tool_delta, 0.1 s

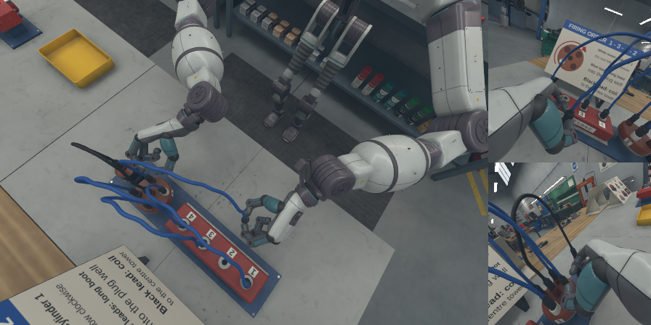R -213 600 177, -19 58 -79, -97 2 25, 11, tips 25 35 133, 27 79 135, 9 54 84. L 46 603 49, -78 61 10, 12 -1 99, 6, tips 25 -39 133, 27 -75 135, 9 -56 78. Base. Camera 719, 8 94 33, 100 -8 0

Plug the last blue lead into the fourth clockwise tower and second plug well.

R491492472507500495502t500498500i499503500m500500507 L504489500515500488494t501490496i502510495m500500500 B500500500
